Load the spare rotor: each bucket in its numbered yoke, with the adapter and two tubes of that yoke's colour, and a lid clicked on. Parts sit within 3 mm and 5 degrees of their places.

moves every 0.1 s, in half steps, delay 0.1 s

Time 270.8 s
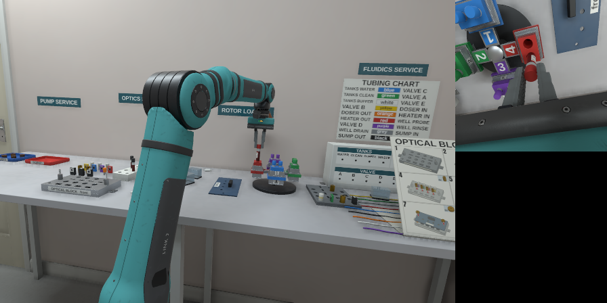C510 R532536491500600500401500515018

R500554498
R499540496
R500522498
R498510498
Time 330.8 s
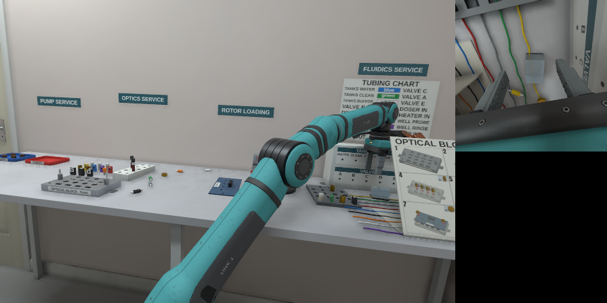C510 R647551468500600500517500598071

R539554490500534498500
R515530494500518498500
R503510495
hold
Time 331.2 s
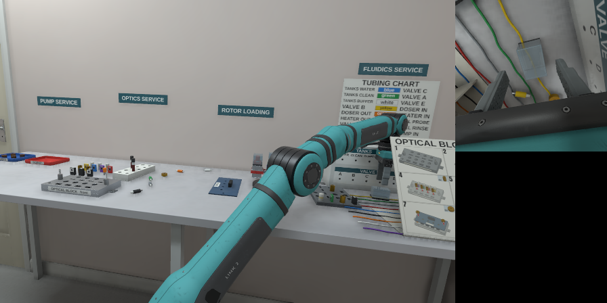C510 R655560466500600500537500593071

hold
hold
R500506498500496500487
R500518500
R500536500500496500500
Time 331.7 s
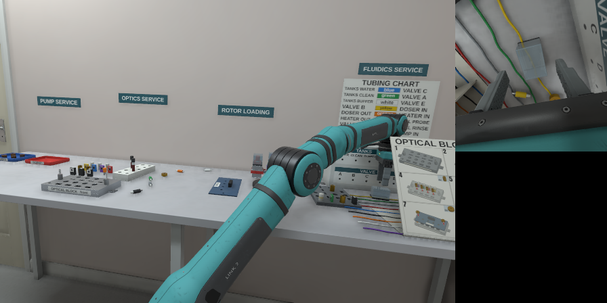C510 R655560466500600500537500593070

R498548500
R498546498
R498536498
R498520498
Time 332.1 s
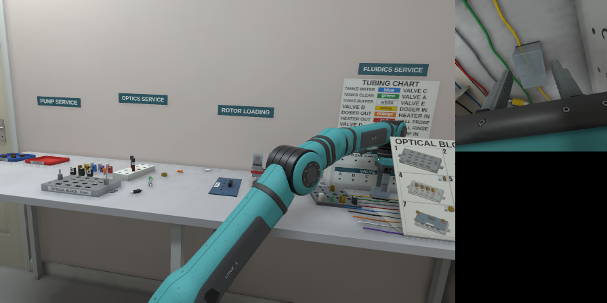C510 R655567466500600499535501593058

hold
hold
hold
R500498498500500500460
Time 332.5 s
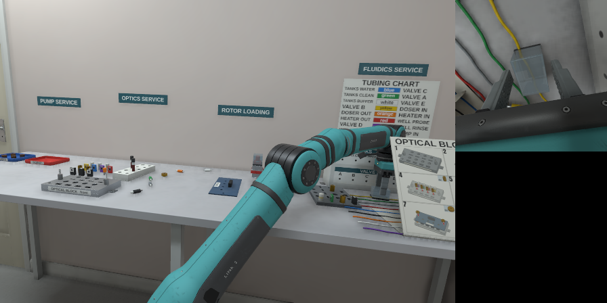C510 R655570466500600500535500593058

R500496498500500500460
R500496498500500500460
R498496498502500500490
R497492496502500500490
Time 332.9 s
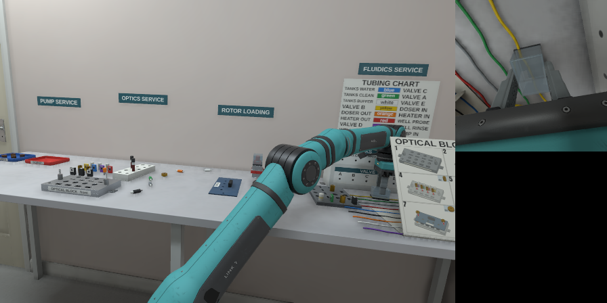C510 R655570466500600499535501593039

R497472496500500500490
R495446497500500500500
R488414498
R471390496500498500500
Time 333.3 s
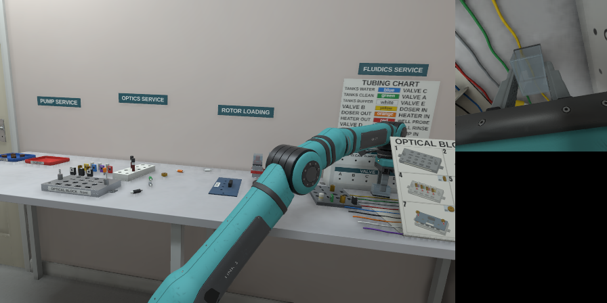C510 R655566466500600500535500593039

R444382495500496498500
R418386495500494498500
R394402495500494500500
R378418497500492500500
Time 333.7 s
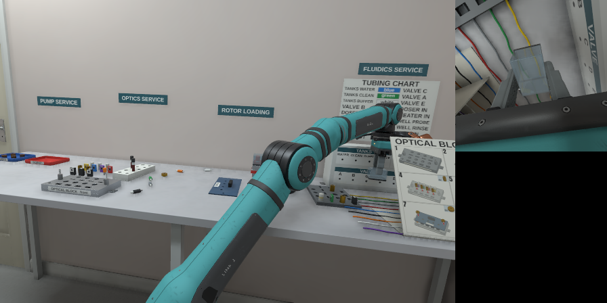C510 R646548466501600500533500594039

R370436496500492500500
R364446497500492500500
R360456496500492500500
R358462496500492502500
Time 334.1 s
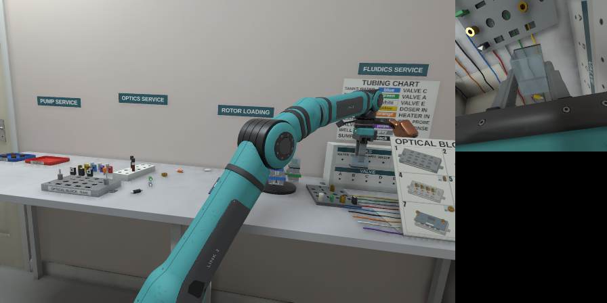C510 R626538466501600499529500596039

R356470497500492502500
R356474497500492502500
R354478497500492500500
R354482497500490500500
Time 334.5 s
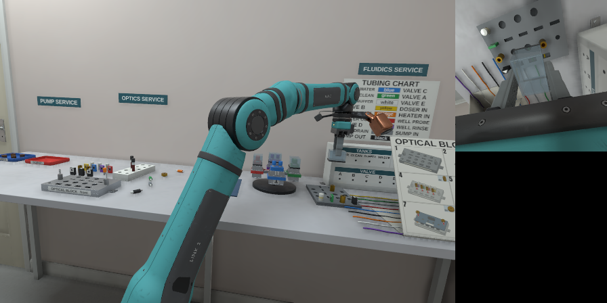C510 R605534466500600499526500597039

R354486499500490500500
R354490499500492502500
R356496499500492502500
R354500499500492502500
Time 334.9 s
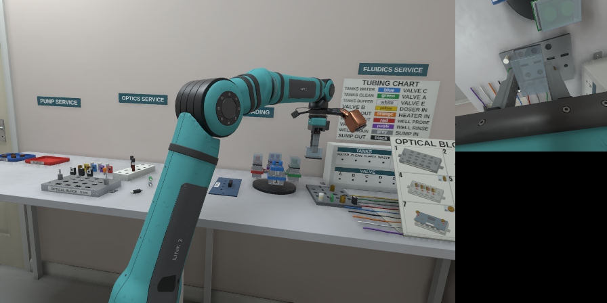C510 R579532466500600499520501598039

R358506500500492500500
R364508499500492500500
R386510498500494500500
R411510498
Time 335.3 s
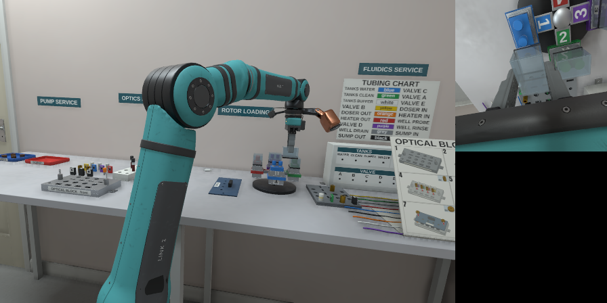C510 R559533466500600499516501599039

R445506499502496502500
hold
hold
R496496499500500500500
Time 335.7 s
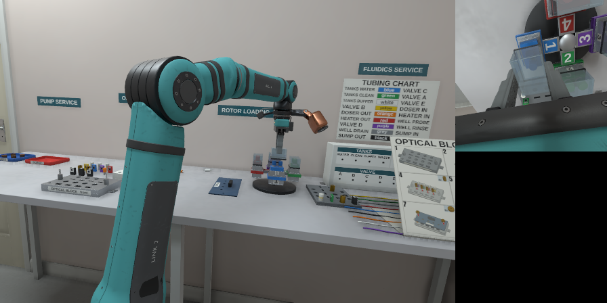C510 R548535466500600500514500599039

R498496498
hold
R499512496
R500538498
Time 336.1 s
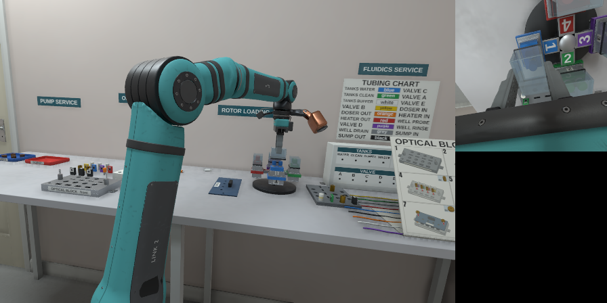C510 R547535466500600500514500599039

R498554498
R498552498
R498538498
R497526496
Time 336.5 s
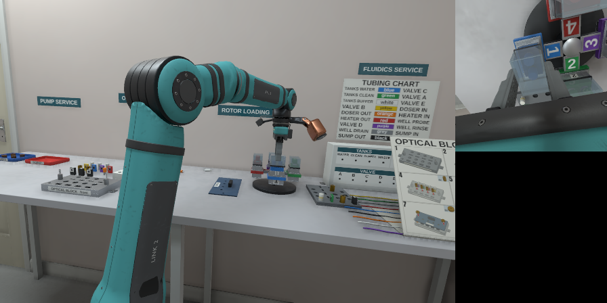C510 R547543466500600499514501599039

R498516498
R498508498
hold
hold
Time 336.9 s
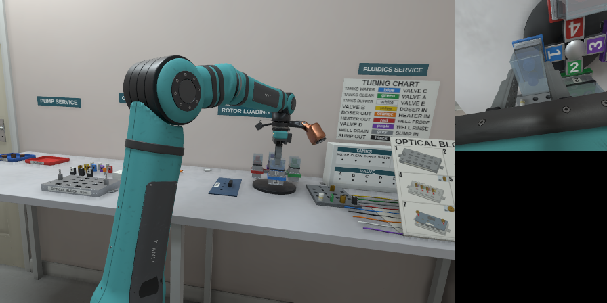C510 R547546466500600500514500599039

hold
R500508498
R499520496
R499530496
R500538498
R498538498
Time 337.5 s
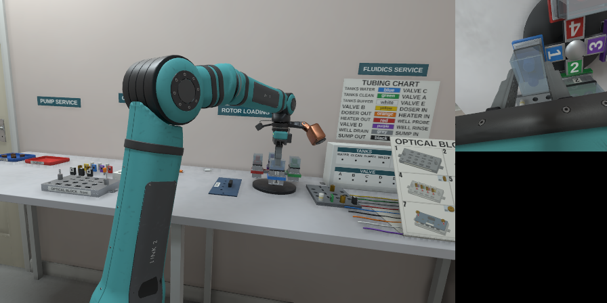C510 R547546466500600500514500599039

R498536498
R500524498
R500508498
R500492498
R500480498
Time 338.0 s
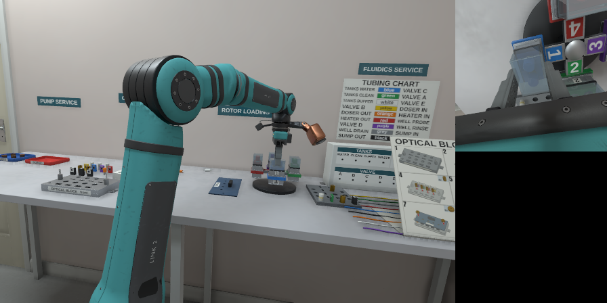C510 R547546466500600500514500599039

R497476496
hold
hold
hold
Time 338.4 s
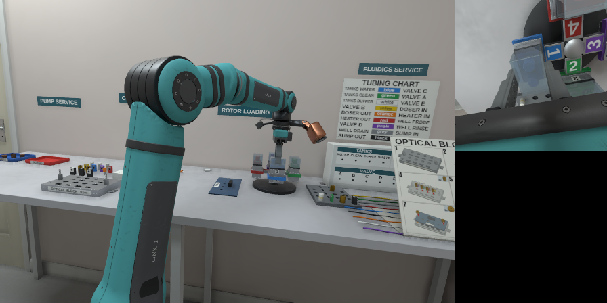C510 R548544466500600499514501599039

hold
R500506498
R500514498
R498514498
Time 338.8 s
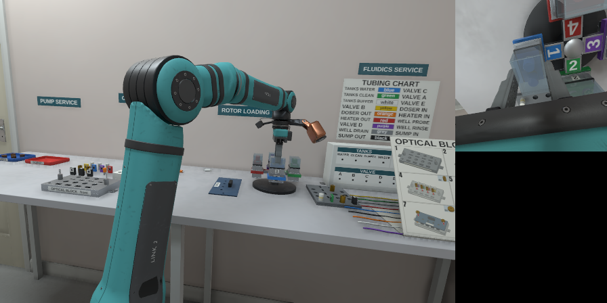C510 R547544466500600500514500599039

hold
hold
hold
hold
R499498496500500500540
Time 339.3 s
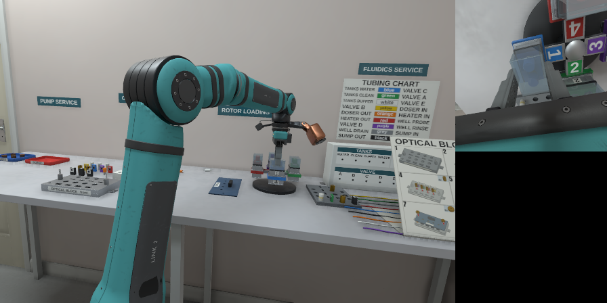C510 R547546466500600500514500599039

R499498496500500500540
R500498498500500500534
hold
R498496498
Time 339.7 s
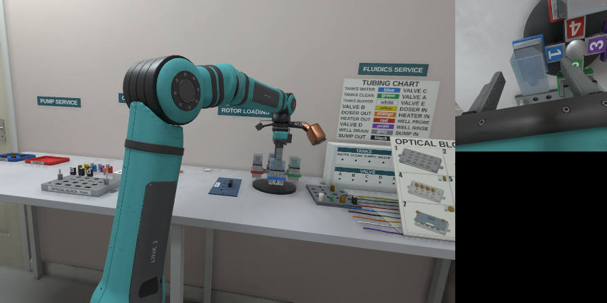C510 R548546466500600500514500599085

hold
R497486496
R498468498
R496440503
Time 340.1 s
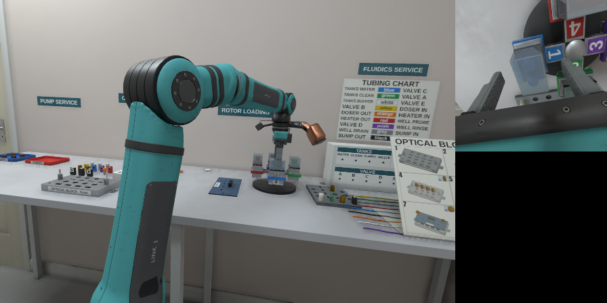C510 R547546466500600499514501599085

R490414514
R479400534
R465398560
R454406580
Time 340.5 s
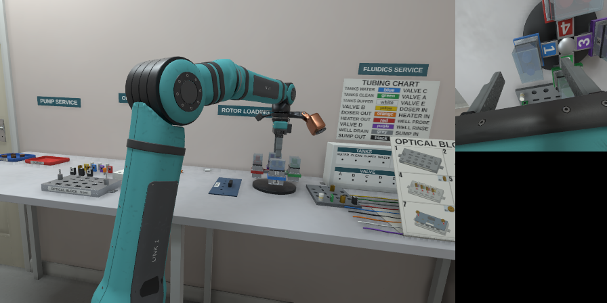C510 R546535468500600500514500599085

R447418589
R450432581
R460448565
R470464543
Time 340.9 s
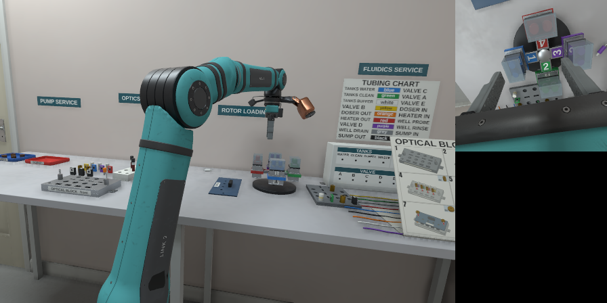C510 R540522480501600499514501599085

R483480523
hold
hold
hold
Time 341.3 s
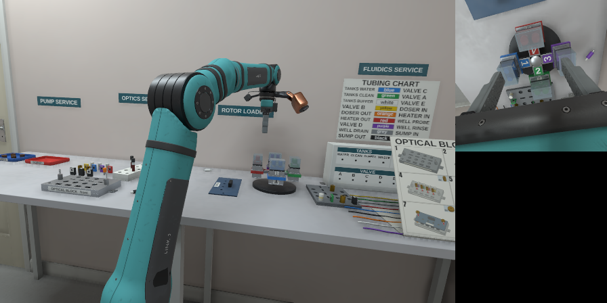C510 R536517488500600499514501599085

hold
hold
hold
hold
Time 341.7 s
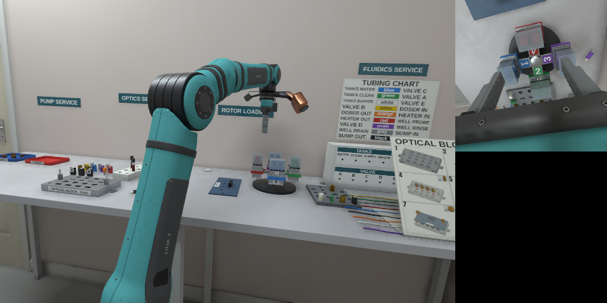C510 R536517488500600499514501599085

hold
hold
hold
